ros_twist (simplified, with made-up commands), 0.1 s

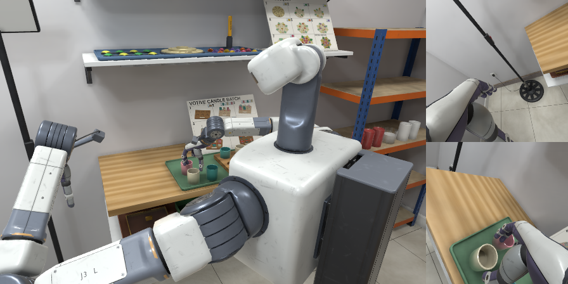R 618 -241 87, 0 0 -100, 100 9 0, 70, tips 15 4 125, 24 89 126, 6 89 125, -10 40 66, -22 39 60. L 539 317 236, 0 0 -100, -100 0 0, 96, tips 15 12 123, 21 -106 124, 4 -106 125, -12 -107 122, -28 -104 102. Base. Camera -207 527 675, 63 -68 -39, -73 -68 2

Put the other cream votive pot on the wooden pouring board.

right_twist: {linear: {x: 0.000, y: 0.002, z: -0.007}, angular: {x: 0.00, y: 0.00, z: 0.00}}
right_gripper: {position: 0.070}
right_thumb: {thumb_x: 0.000, thumb_y: 0.000, thumb_z: 0.000}
right_index: {index_x: 0.000, index_y: 0.000, index_z: 0.000}
right_middle: {middle_x: 0.000, middle_y: 0.000, middle_z: 0.000}
right_ring: {ring_x: 0.000, ring_y: 0.000, ring_z: 0.000}
right_little: {little_x: 0.000, little_y: 0.000, little_z: 0.000}
left_twist: {linear: {x: 0.000, y: 0.000, z: 0.000}, angular: {x: 0.00, y: 0.00, z: 0.00}}
left_gripper: {position: 0.096}
left_thumb: {thumb_x: 0.000, thumb_y: 0.000, thumb_z: 0.000}
left_index: {index_x: 0.000, index_y: 0.000, index_z: 0.000}
left_middle: {middle_x: 0.000, middle_y: 0.000, middle_z: 0.000}
left_ring: {ring_x: 0.000, ring_y: 0.000, ring_z: 0.000}
left_little: {little_x: 0.000, little_y: 0.000, little_z: 0.000}
cmd_vel: {linear: {x: 0.000, y: 0.000}, angular: {z: 0.00}}
